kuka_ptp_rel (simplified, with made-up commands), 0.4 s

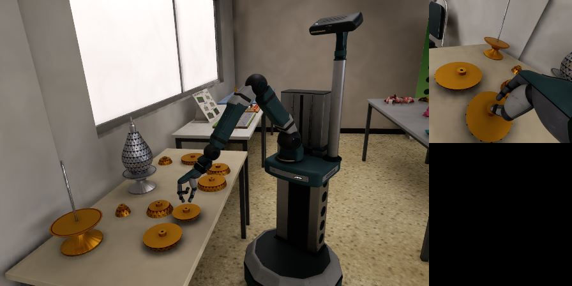R joints 23 27 119 -9 33, 594 -190 83, 30 23 -93, 66 -75 3, 4, tips 15 33 123, 16 61 125, 7 43 71. Torso joints 488. Base. Camera 1223 648 677, -67 -68 -31, -70 71 -6

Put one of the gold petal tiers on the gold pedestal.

GRIP(25.4)
SET_thumb({thumb_x -0.3, thumb_y -13.3, thumb_z -0.3})
SET_index({index_x 0.1, index_y 13.2, index_z 0.0})
